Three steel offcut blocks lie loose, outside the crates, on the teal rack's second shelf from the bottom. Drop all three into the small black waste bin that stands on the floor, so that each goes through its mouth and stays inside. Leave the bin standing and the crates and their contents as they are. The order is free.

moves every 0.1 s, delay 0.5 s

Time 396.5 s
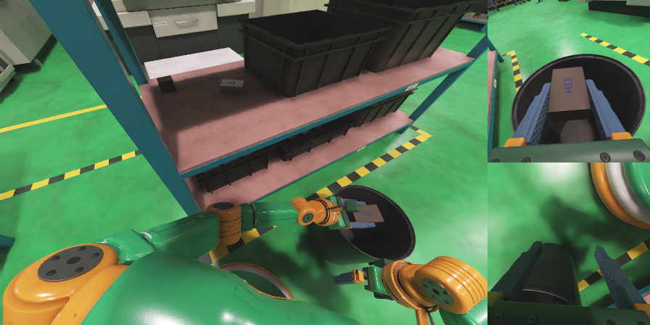C552 R570631251500600500405500530080e583587205 L592621294594534509505512401050e489586277

L500498500500500499530
hold
hold
hold
L498498500
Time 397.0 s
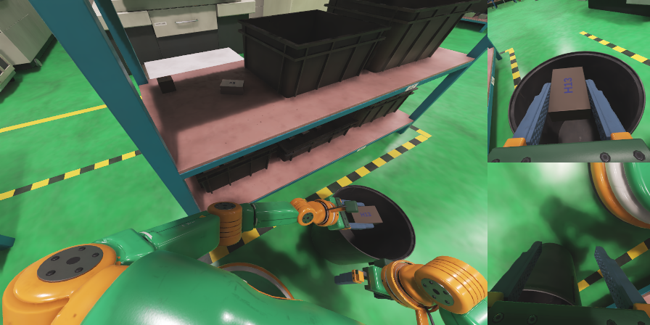C552 R570631251500600500405500530080e583587205 L592622294594534508505511401050e489586277

L495489503501501499500
L491480507503500499500
L486470514504498498500
L481461521504496497500e480515500
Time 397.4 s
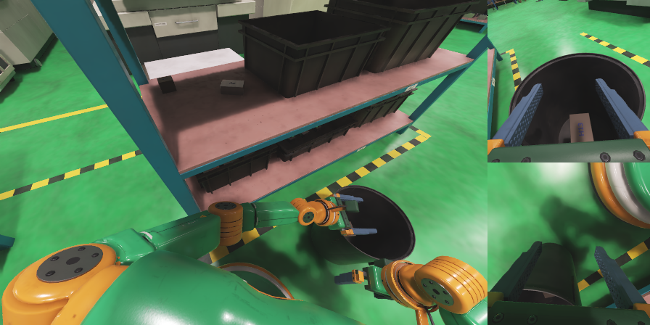C552 R571631252501600500405501530080e583587205 L593621295594534509505511401080e489585278

L474454525503494497500e483517492
L468453529503490497500e487517487
L464455531502487498500e494513485
L462457532501485498500
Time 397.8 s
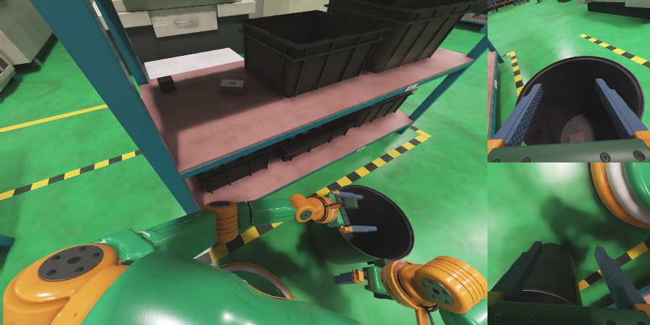C552 R571631252500600500405500530080e583587205 L590615297594533509505513401080e483589279

L459459533500482499500e501504492
L457462533499481499500e506501493
L454465533498479499500e506498498
L452468533497478499500e505495505
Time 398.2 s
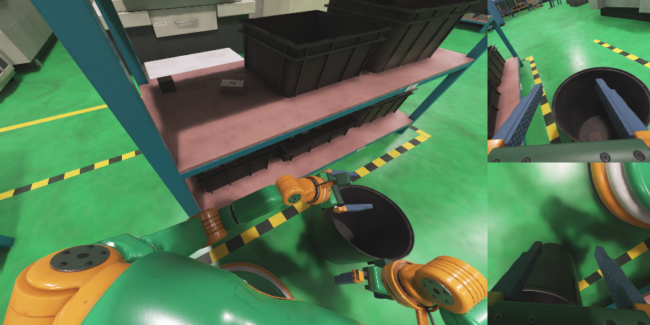C552 R571631252500600500405500530080e583587205 L578596308593529521516517403080e477595275

L450470533497477499500
L448472533497476499500
L446474533497475498500e513488506
L445477533497475498500e514487506
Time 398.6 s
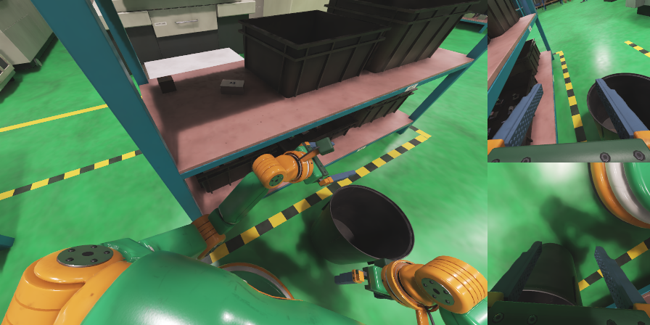C552 R571631252500600500405500530080e583587205 L560579322586528543540516410080e478596274

L444480532497475498500e511486509
L442482532497474498500e508485511
L441485532498474498500e506485511
L441487531499475498500e503486511
